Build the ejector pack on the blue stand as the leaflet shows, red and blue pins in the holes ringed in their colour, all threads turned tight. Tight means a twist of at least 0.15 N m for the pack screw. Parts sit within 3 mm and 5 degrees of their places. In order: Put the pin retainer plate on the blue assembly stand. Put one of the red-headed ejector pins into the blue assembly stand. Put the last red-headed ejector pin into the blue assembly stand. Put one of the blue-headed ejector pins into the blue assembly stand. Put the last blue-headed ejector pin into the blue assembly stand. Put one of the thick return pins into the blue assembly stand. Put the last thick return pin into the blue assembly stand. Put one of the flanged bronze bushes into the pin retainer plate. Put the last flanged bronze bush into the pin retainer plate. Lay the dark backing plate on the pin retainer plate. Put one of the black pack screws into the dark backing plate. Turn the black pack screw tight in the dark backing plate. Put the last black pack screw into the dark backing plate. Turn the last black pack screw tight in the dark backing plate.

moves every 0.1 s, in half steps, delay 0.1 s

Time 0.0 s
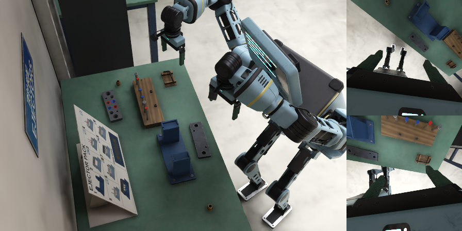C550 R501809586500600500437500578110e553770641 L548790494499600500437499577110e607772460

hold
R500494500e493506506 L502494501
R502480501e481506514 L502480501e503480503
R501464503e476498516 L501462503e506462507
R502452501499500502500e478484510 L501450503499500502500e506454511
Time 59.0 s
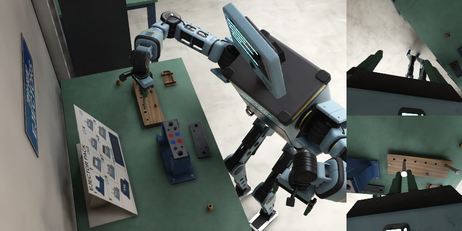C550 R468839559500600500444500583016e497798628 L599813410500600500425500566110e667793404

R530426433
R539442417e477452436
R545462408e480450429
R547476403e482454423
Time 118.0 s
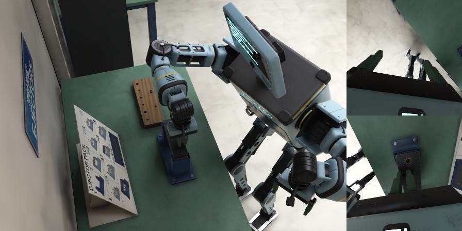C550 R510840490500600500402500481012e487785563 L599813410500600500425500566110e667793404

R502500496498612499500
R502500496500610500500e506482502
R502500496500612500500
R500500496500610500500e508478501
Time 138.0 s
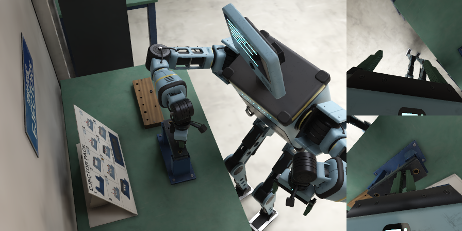C550 R509841490500600500476500403011e486790563 L599813410500600500425500566110e667793404

R501500498500608500500
R501500498500606500500
R501500498498606499500e504486502
R501500498498608499500
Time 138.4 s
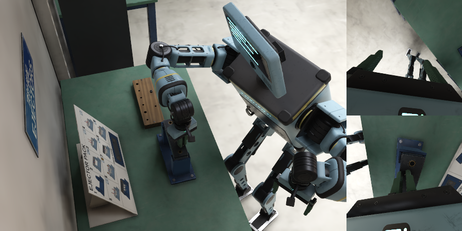C550 R510841490500600500414500449011e486787563 L599813410500600500425500566110e668793404

R500500500500610500500e506480502
R500500500500608500500
R502500501500608500500
R502500501500606500500e506480500
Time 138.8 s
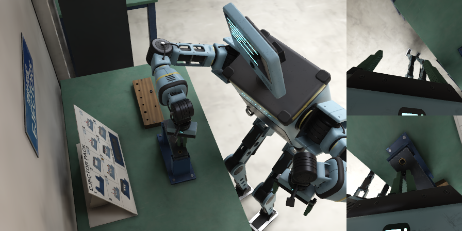C550 R510841490500600500404500527011e487783564 L599813409500600500425500566110e668793404

R502500501501606498500
R501498498500608500500e510476498
R501498498500610500500
R501498498500606500500
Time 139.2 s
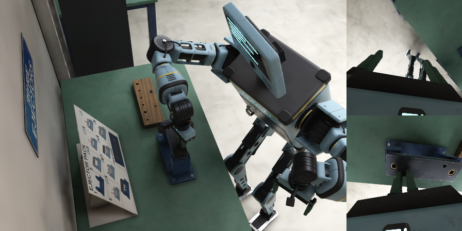C550 R510841490500600500452500588012e489779563 L599813410500600500425500566110e668793404

R501498498500606500500e507480503
R501498498500600500500
R501498498500564500500
R501500498499524502500
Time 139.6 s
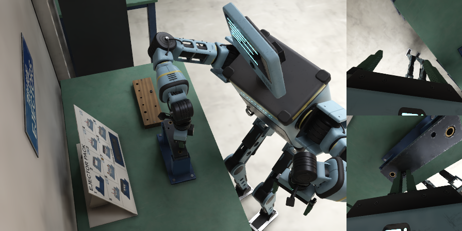C550 R510841490500600500527499596012e491775563 L599813410500600500425500566110e668793404

hold
hold
R498500499498546499500e506486500
R498500499498586499500
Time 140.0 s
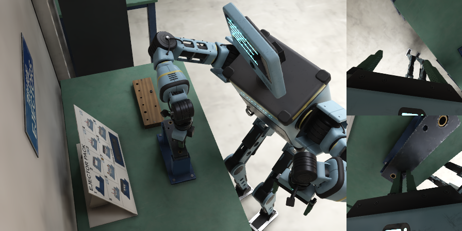C550 R510841490500600500537500593012e491775563 L599813410500600500425500566110e668793404

R500500500500564500500
hold
R500498500500502500500
hold
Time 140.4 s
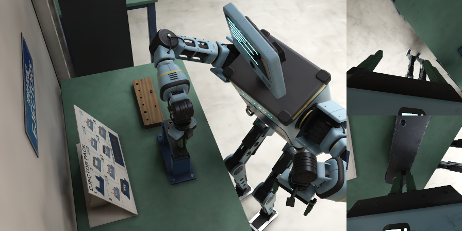C550 R510841490500600500572500570011e492772563 L599813409500600500425500566110e668793404

R500498500500500500511
hold
hold
hold
